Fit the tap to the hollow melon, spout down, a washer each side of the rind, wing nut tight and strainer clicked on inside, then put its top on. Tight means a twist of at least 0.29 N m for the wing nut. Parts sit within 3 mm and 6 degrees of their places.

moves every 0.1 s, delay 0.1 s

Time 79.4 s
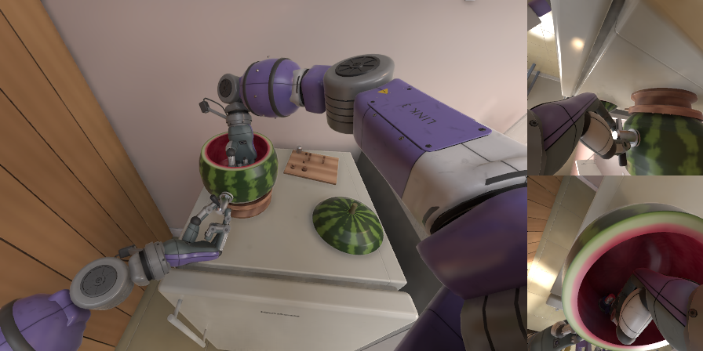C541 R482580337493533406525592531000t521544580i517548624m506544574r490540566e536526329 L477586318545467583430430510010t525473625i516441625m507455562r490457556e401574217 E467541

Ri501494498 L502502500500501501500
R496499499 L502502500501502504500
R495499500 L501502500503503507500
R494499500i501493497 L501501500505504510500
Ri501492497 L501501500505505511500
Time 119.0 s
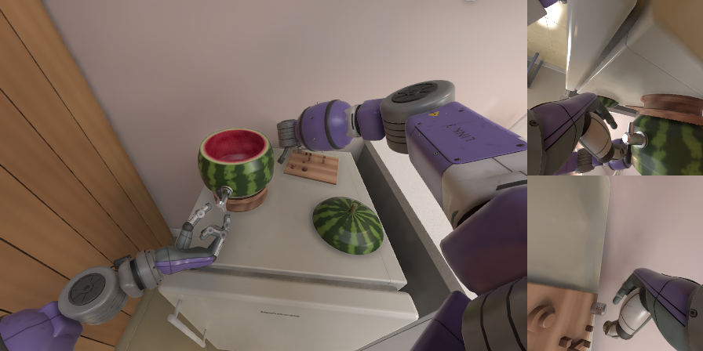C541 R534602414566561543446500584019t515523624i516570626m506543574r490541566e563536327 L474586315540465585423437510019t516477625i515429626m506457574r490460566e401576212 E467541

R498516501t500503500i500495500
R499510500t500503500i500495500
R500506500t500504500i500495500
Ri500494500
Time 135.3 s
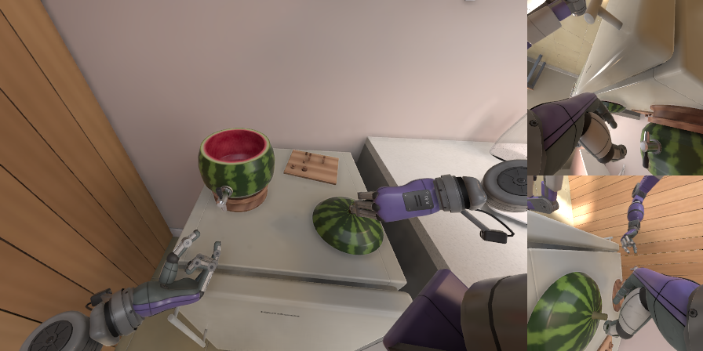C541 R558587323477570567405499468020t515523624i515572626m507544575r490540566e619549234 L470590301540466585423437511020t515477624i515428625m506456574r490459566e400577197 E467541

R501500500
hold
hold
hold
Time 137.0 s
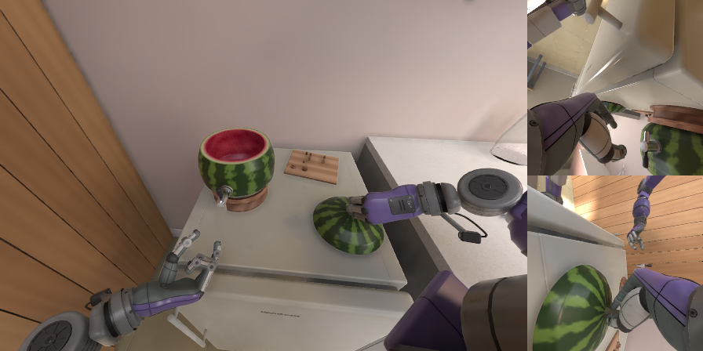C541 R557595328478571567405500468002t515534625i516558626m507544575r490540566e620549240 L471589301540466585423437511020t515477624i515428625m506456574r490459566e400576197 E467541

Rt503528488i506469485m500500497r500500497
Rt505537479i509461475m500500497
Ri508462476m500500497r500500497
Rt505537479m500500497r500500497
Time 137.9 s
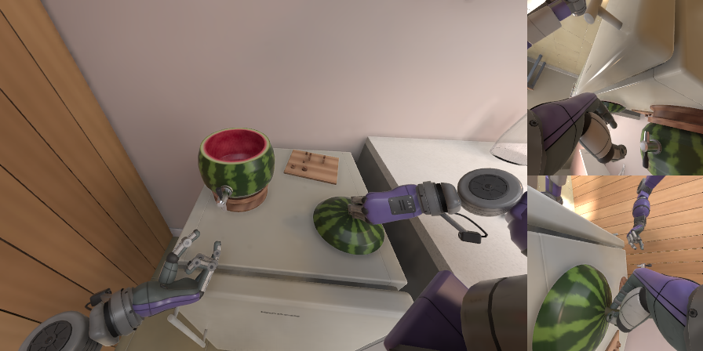C541 R557594328477571567405500468000t516536623i516555625m507544567r490541559e620548240 L471589301540466585423437511020t515477624i515428625m506456574r490459566e400576197 E467541

R493483503m500500497r500501498
R487474505
R481466509501500501500
R476461512t504537480m500501498r500501499
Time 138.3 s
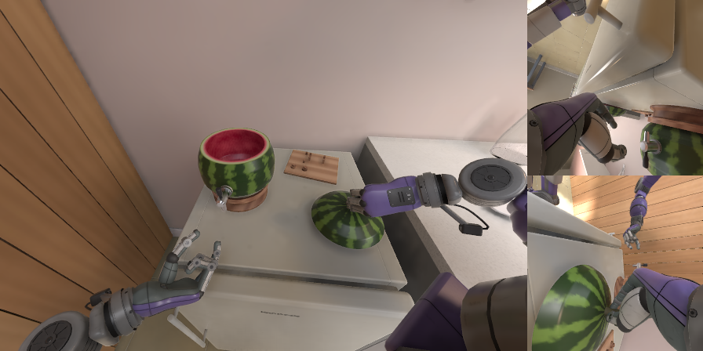C541 R554588329478570567405500468000t516536623i516555625m507544564r490542557e621546243 L471589301540466585423437511020t515477624i515428625m506456574r490459566e400576197 E467541

R473458513e503489530
R470456514
R470455515
R469456514
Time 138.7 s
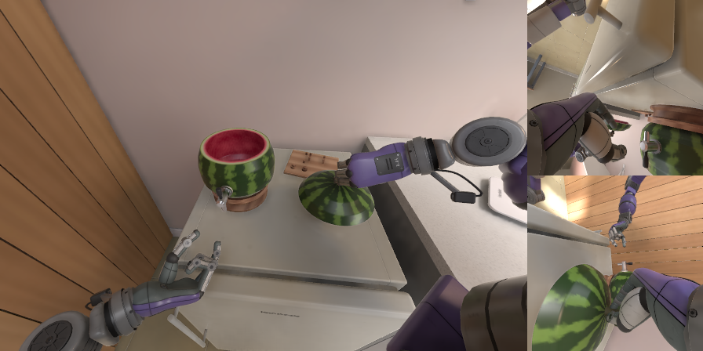C541 R542569335477570568405500468000t516536623i516555625m507545562r490543556e622539259 L470590301540466585423437511020t515477624i515428625m506456574r490459566e400577197 E467541

R469457513
R467458514
R465463514
R460469515
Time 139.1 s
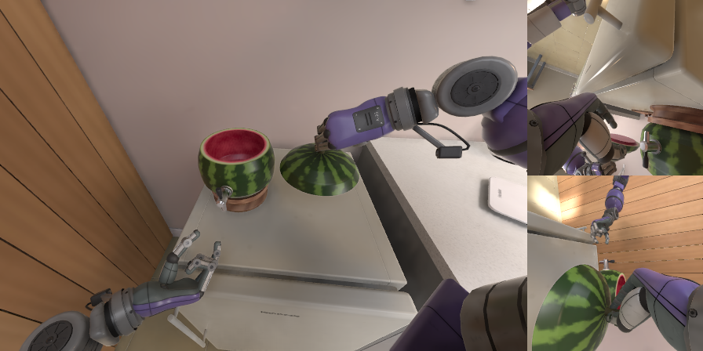C541 R530554340477570568405500468000t515536623i516555625m507545562r490543556e619535273 L470590301540466585423437511020t515477624i515428625m506456574r490459566e400577197 E467541

R456477516
R452486518
R451492519500500500500
R451497519
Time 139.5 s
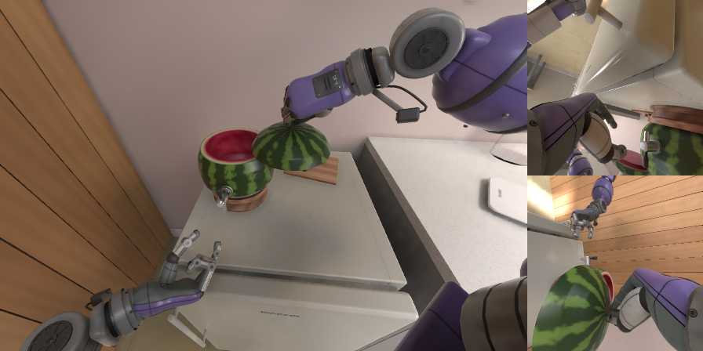C541 R510545348477570567405500468000t515536623i516555625m507545562r490543556e606529299 L470590301540466585423437511020t515477624i515428625m506456574r490459566e400577197 E467541

R451499519e461493542
R455501518e463493534
R460501516e466493528
R468503512e472496520
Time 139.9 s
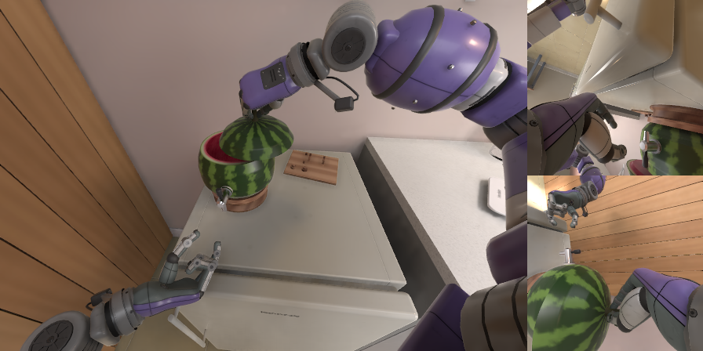C541 R490545355477571567405500468000t515536623i516555625m507545562r490543556e590527315 L470590301540466585423437511020t515477624i515428625m506456574r490459566e400577197 E467541

R478503509
R487502506
R493502503
hold
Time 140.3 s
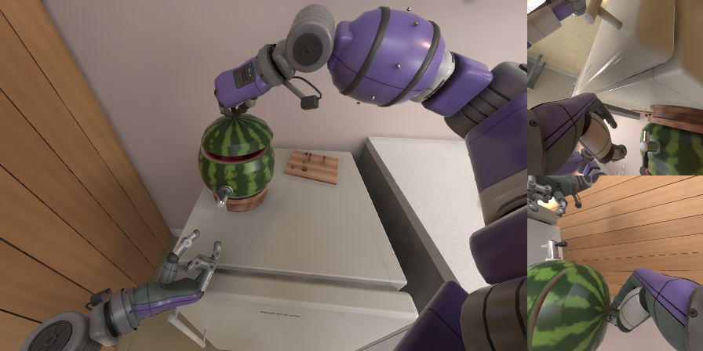C541 R481546359477570567405500468000t515536623i516555625m507545562r490543556e584526318 L471590301540466585423437511020t515477624i515428625m506456574r490459566e400577197 E467541

R499500500
hold
hold
R501500500
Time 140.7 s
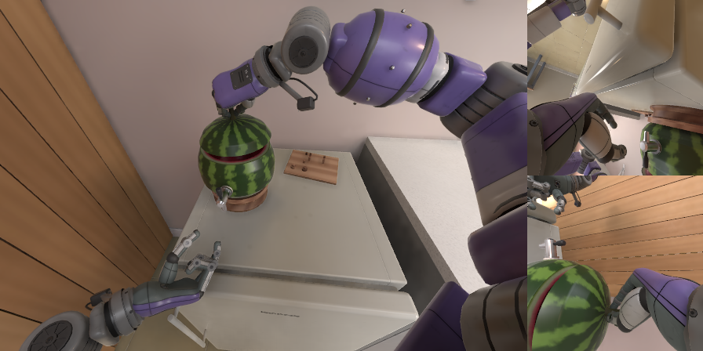C541 R481546359477570567405500468000t515536623i516555625m507545562r490543556e583526318 L470590301540466585423437511020t515477624i515428625m506456574r490459566e400577197 E467541

R501501499499500501500
R501504499499500502500
R501506499499500503500
R501507500499500503500
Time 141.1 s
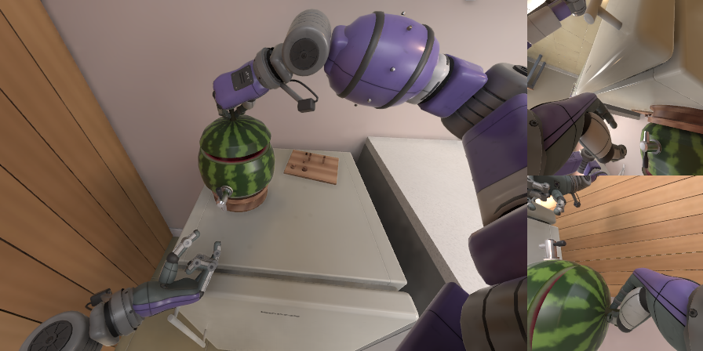C541 R481547359476571567405498468000t515536623i516555625m507545562r490543556e584527318 L470590301540466585423437511020t515477624i515428625m506456574r490459566e400577197 E467541

R501507500499500503500
R500506499
R500505499
R500504499
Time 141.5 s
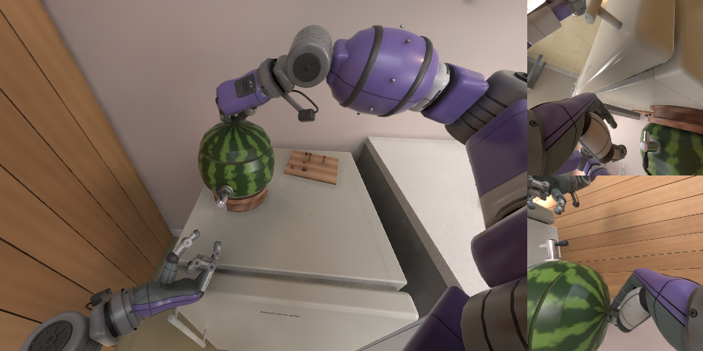C541 R481550359474571566405494468000t515536623i516555625m507545562r490543556e586529317 L470590301540466585423437511020t515477624i515428625m506456574r490459566e400577197 E467541

R500504500
hold
R500501500
hold
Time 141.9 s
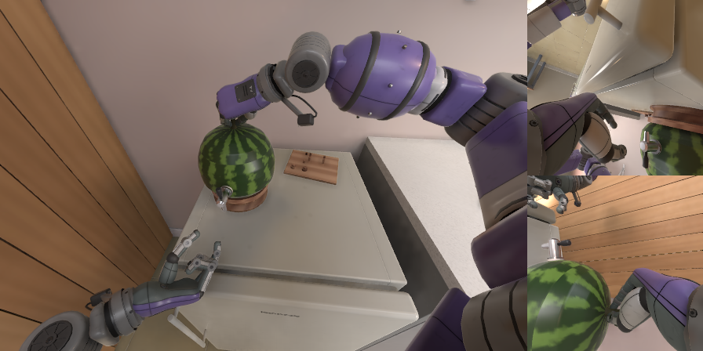C541 R481552359474570566405494468000t515536623i516555625m507545562r490543556e586529317 L470590301540466585423437511020t515477624i515428625m506456574r490459566e400577197 E467541

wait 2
R500501500t503520492i504479490
R500502500t501500500i500499500
Rt500499500i500501500
Rt500499500i500501500
Rt500499500i500502500
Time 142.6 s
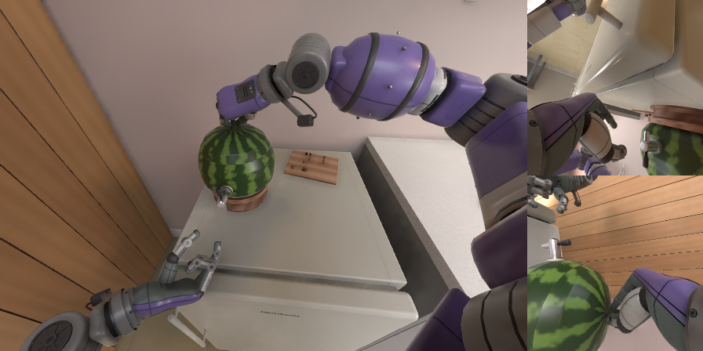C541 R481552359474570566405494468003t515534624i516557626m507545562r490543556e586529317 L470590301540466585423437511020t515477624i515428625m506456574r490459566e400577197 E467541

Rt501498500i500502500
Rt501492500i500509499m500499504r500499504
Rt500488500i499513499r500499505
Rt500491500i499511500m499499508r500499505
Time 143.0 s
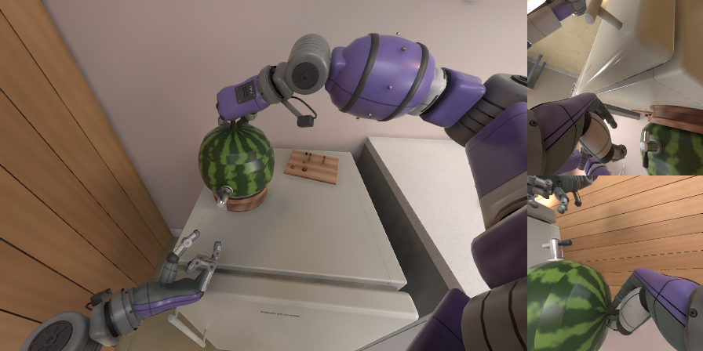C541 R481553359474571566405495468014t515526624i516566625m507544566r490542559e586529317 L470590301540466585423437511020t515477624i515428625m506456574r490459566e400577197 E467541

Rm499499507r500499505
Rm500500506r500499505
Rm500500502r500499504
Rm500501502
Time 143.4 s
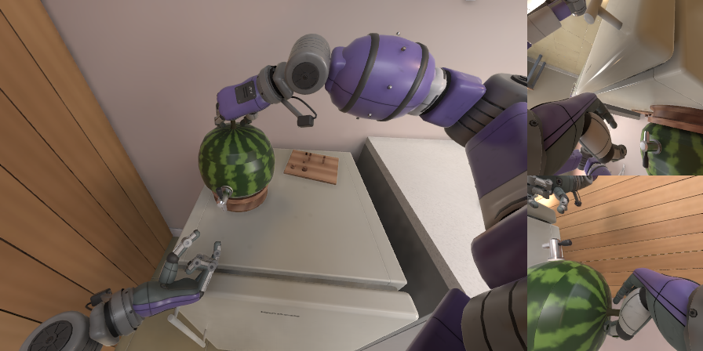C541 R481553359474571566405495468021t515522624i515572625m506543573r490540565e586529317 L470590301540466585423437511020t515477624i515428625m506456574r490459566e400577197 E467541

R500501500
hold
R501500499m500500501
R501497498
R502493496
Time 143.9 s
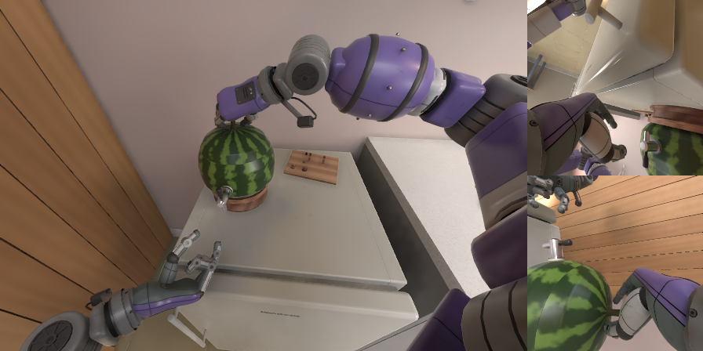C541 R481553359474571566405495468021t515522624i515572625m506544574r490540566e586529317 L470590301540466585423437511020t515477624i515428625m506456574r490459566e400577197 E467541

R503489493
R504484489
R505478486
R506472484
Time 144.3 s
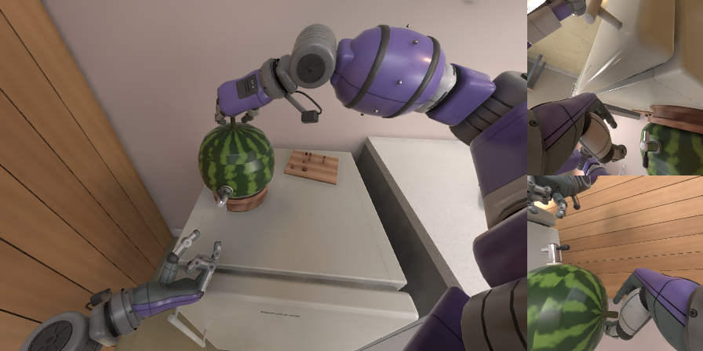C541 R483547355474570566405495468021t515522624i515572625m506543574r490540566e588528316 L470590301540466585423437511020t515477624i515428625m506456574r490459566e400577197 E467541

R506472483
R506473485
R504480488
R503487493
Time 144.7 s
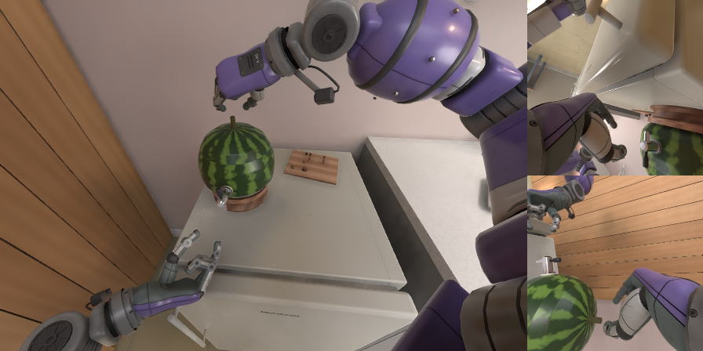C541 R485536349474570566405495468021t515522624i515572625m506543574r490540566e589525315 L470590301540466585423437511020t515477624i515428625m506456574r490459566e400577197 E467541

R501493496
hold
hold
R500500500
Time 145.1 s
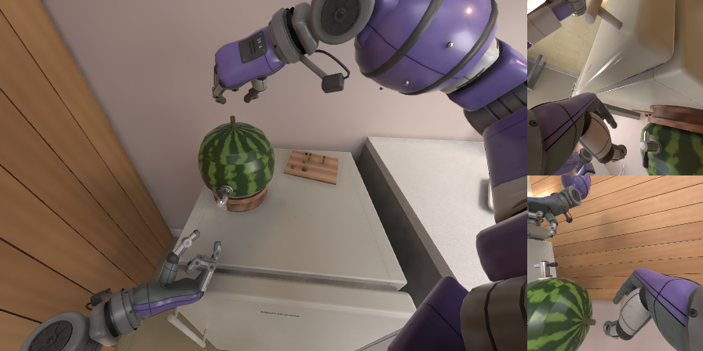C541 R486534347474571566405495468021t515522624i515572625m506543574r490540566e589525315 L470590301540466585423437511020t515477624i515428625m506456574r490459566e400577197 E467541

hold
hold
hold
hold
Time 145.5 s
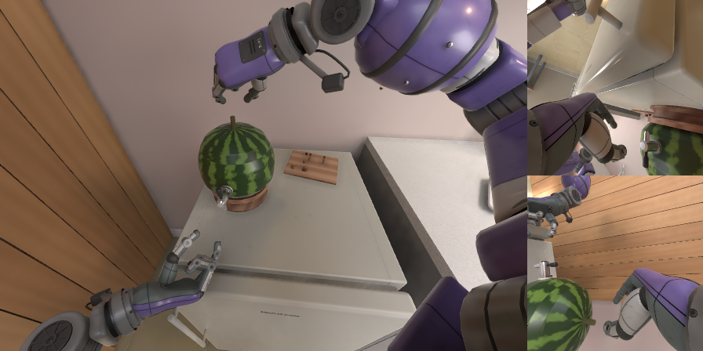C541 R486534347474571566405495468021t515522624i515572625m506543574r490540566e589525315 L470590301540466585423437511020t515477624i515428625m506456574r490459566e400577197 E467541

hold
hold
hold
hold
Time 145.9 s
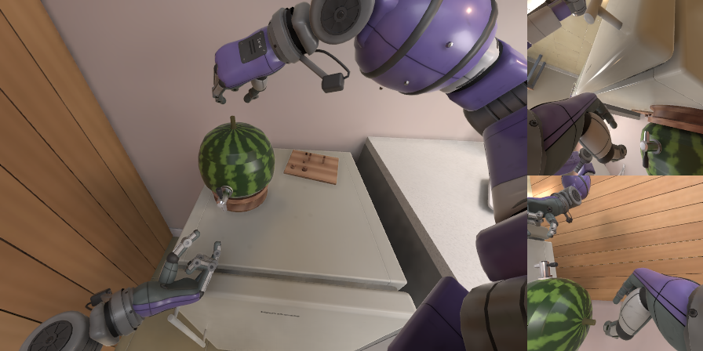C541 R486534347474571566405495468021t515522624i515572625m506543574r490540566e589525315 L470590301540466585423437511020t515477624i515428625m506456574r490459566e400577197 E467541

done
